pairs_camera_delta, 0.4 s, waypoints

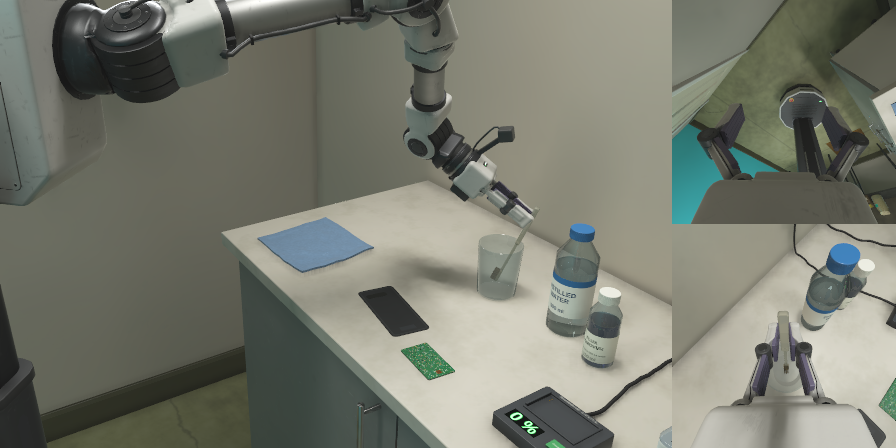R 327 -15 1223, 76 65 1, -33 41 -85, 12. L -591 -364 1601, 0 90 44, 97 10 -20, 96. Camera 679, 0 -90 -43

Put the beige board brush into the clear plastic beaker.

R: position x=-2 y=+15 z=+7 rotation rx=+0.2 ry=-0.2 rz=+0.2 grip=+24 | L: position x=+0 y=+0 z=-1 rotation rx=+0.0 ry=+0.0 rz=-0.1
